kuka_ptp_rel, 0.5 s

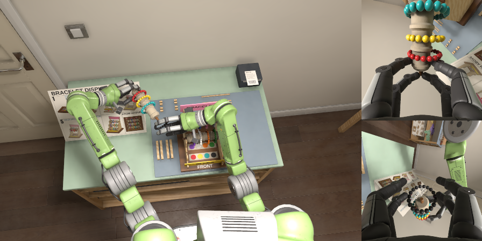R joints -15 9 71 57 102 -122 -13, 510 139 377, 2 89 -45, -22 45 87, 60, tips 18 -38 146, 18 38 146, -18 39 147, -18 -40 147. L joints 25 42 58 19 104 -124 -20, 697 248 380, 44 -74 -51, -24 45 -86, 29, tips 18 21 147, 18 -24 146, -18 -11 144, -18 8 144. Torso joints 670. Base. Camera 41 135 1474, 41 -6 -91, -12 -99 1

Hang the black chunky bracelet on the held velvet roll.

R: PTP_REL {A1 -1.82, A2 11.01, A3 -9.32, A4 -6.68, A5 -5.77, A6 7.26, A7 -8.61}
R: GRIP(60.0)
R: SET_middle({middle_x 0.0, middle_y -1.8, middle_z -0.7})
R: SET_ring({ring_x 0.0, ring_y 0.9, ring_z 0.0})
L: PTP_REL {A1 0.00, A2 -0.10, A3 0.15, A4 0.04, A5 0.03, A6 -0.05, A7 0.07}
L: GRIP(14.1)
